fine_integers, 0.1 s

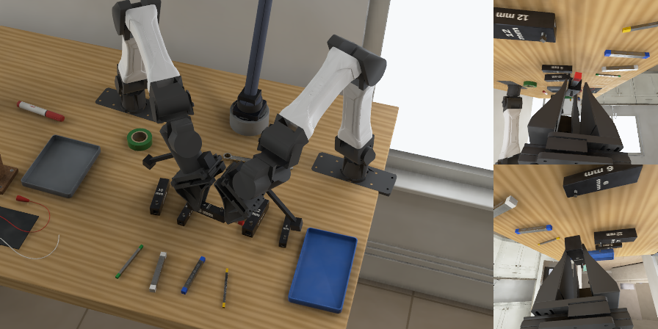R 372 30 89, 15 54 -83, -99 6 -13, 21. L 378 116 92, 5 -66 -75, 99 -7 13, 27. Camera 1437 558 1444, -65 -25 -72, -38 92 2
37176,2966,8852,-18132,18591,4093,2086,37780,11565,9241,18735,16671,-5708,2674

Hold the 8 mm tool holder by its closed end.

37194,2995,8867,-18107,18593,4099,1084,37952,11290,9328,18736,16543,-5643,2671
